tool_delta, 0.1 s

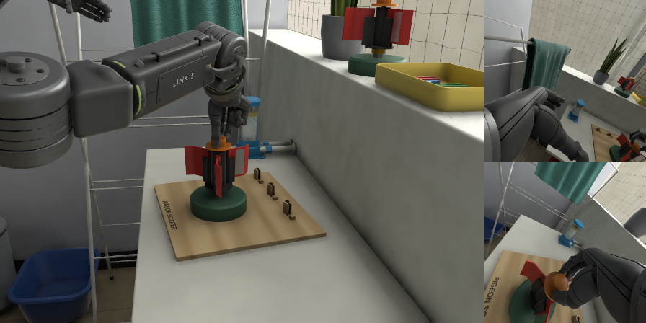R -37 254 754, -9 99 5, 27 -2 96, 22, tips 13 20 104, 20 56 105, 5 54 105, -8 35 47, -18 35 42. L -361 49 1076, 63 51 -59, -66 -5 -75, 81, tips 13 10 103, 18 -89 104, 3 -89 105, -11 -90 102, -24 -88 86. Base. Camera 1257, 1 37 93, 100 -1 0

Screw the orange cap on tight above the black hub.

R500499502495499550485t502518495i498490497m499494498r500500500l500500500 L500500500500500500500 B500500500
